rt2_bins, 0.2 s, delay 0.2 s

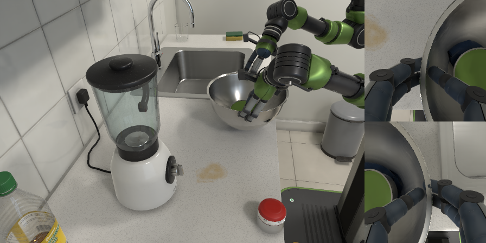R 422 -15 299, 44 7 -90, 3 -100 -6, 0, tips 0 -9 144, 12 6 146, -12 9 147. L 423 229 299, 43 -7 -90, -3 -100 6, 0, tips 0 12 144, 12 -4 146, -12 -7 146. Camera 422 945 784, 21 -78 -58, -97 -21 -7

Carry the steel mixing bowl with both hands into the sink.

0 129 128 129 128 128 128 255 128 128 128 128 128 128 128 127 127 129 128 129 128 128 128 255 128 128 128 128 128 128 128 128 128
